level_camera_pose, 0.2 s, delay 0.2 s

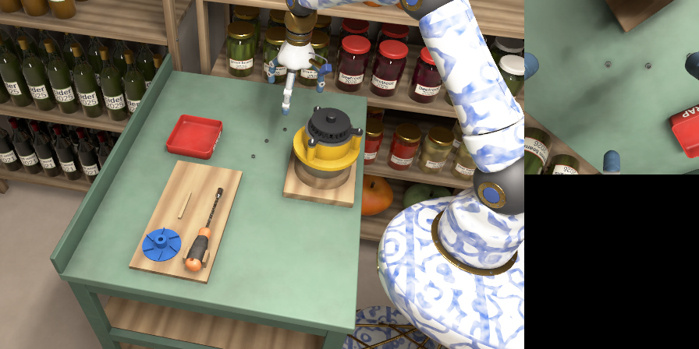R 99 732 963, -1 100 1, -96 -1 -26, 130, tips 0 -73 147, 64 37 147, -62 36 147. Base. Camera 879, 2 73 68, 100 -3 0
R525683491499600501404499474130t500500500i500500500m500500500 B500500500

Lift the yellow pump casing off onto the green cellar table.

R530662481500600500409500458123t500504501i494497501m506496501
